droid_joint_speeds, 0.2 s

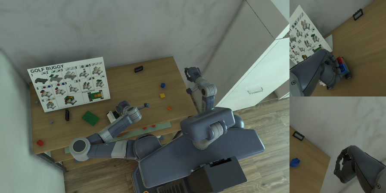R joints 14 24 -10 125 9 -82 -4, 521 -208 151, 50 0 -87, 86 9 50, 0, tips 18 40 106, 20 51 108, 7 44 67, -10 42 60, -22 40 55. L joints 69 88 -94 133 49 -81 82, 396 231 66, 0 0 -100, -97 -24 0, 0, tips 18 -35 107, 19 -54 108, 7 -44 74, -10 -40 66, -21 -39 60. Torso joints 430. Base. Camera -117 363 1268, 43 -20 -88, -28 -96 9

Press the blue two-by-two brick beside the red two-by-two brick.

[0.00, 0.00, 0.00, 0.00, 0.00, 0.00, 0.00, 1.00, 0.000, 0.000, 0.000, 0.000, 0.000, 0.000, 0.000, 0.000, 0.000, 0.000, 0.000, 0.000, 0.000, 0.000, 0.000, 0.03, -0.01, -0.01, 0.00, -0.01, 0.02, -0.02, 0.99, 0.001, -0.006, 0.000, 0.000, 0.000, 0.000, 0.000, 0.000, 0.000, 0.000, 0.000, 0.000, 0.000, 0.000, 0.000, 0.000, 0.000, 0.000, 0.00]
